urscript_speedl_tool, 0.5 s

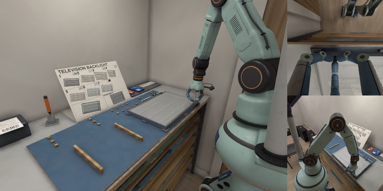R 337 398 889, 0 100 0, -93 0 -36, 10, tips 0 -13 132, 11 6 133, -12 6 133. Base. Camera 440, 1 37 93, 100 -1 0

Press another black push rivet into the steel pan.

speedl(in_tool([0.000, 0.000, 0.014, 0.00, 0.00, 0.00]), a=5)
rq_move(255)
set_thumb([0.000, 0.000, 0.000])
set_index([0.000, 0.000, 0.000])
set_middle([0.000, 0.000, 0.000])
set_base([0.000, 0.000, 0.000])
